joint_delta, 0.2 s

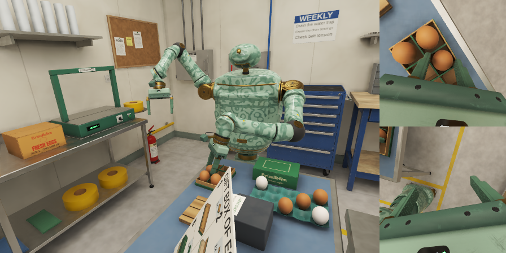R joints 10 146 -10 119 162 -50 172, 436 -364 247, 30 15 -94, 43 -90 0, 110. L joints 75 10 -66 83 90 -102 -136, 561 -29 50, 21 -27 -94, -78 -63 1, 50. Torso joints 277. Base. Camera 1289 284 501, -83 -46 -31, -47 88 -6

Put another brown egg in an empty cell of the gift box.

L508500501501511492506500 B500500500
